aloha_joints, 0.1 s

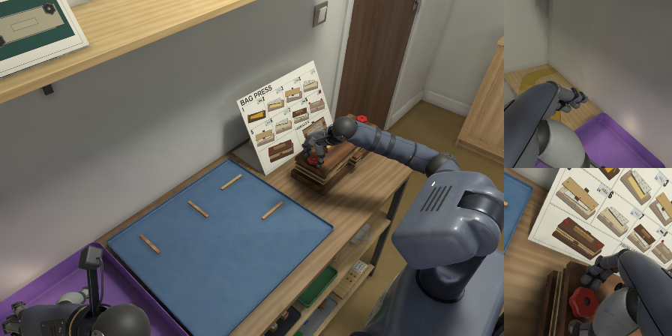R joints 44 66 -33 105 49 -82 48, 558 -428 122, 0 0 -100, 92 -38 0, 48, tips 15 15 124, 24 78 125, 7 78 126, -10 40 65, -21 39 59. L joints 92 82 -51 111 62 -82 99, 535 447 421, 69 -33 -65, -48 -87 -7, 96, tips 15 12 123, 21 -106 124, 4 -106 125, -13 -107 122, -28 -104 102. Torso joints 623. Camera 66 488 1029, 47 -56 -68, -77 -64 -1
[1.602, 1.429, -0.897, 1.939, 1.089, -1.430, 1.735, 1.00, 0.015, 0.012, 0.123, 0.021, -0.106, 0.124, 0.004, -0.106, 0.125, -0.013, -0.107, 0.122, -0.028, -0.104, 0.102, 0.763, 1.154, -0.569, 1.826, 0.847, -1.430, 0.834, 0.50, 0.015, 0.015, 0.124, 0.024, 0.078, 0.125, 0.007, 0.078, 0.126, -0.010, 0.040, 0.065, -0.021, 0.039, 0.059, 0.623]

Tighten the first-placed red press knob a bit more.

[1.602, 1.429, -0.897, 1.939, 1.089, -1.430, 1.735, 1.00, 0.015, 0.012, 0.123, 0.021, -0.106, 0.124, 0.004, -0.106, 0.125, -0.013, -0.107, 0.122, -0.028, -0.104, 0.102, 0.761, 1.156, -0.568, 1.825, 0.852, -1.424, 0.825, 0.49, 0.015, 0.016, 0.124, 0.025, 0.079, 0.125, 0.007, 0.077, 0.125, -0.010, 0.040, 0.066, -0.021, 0.039, 0.059, 0.623]
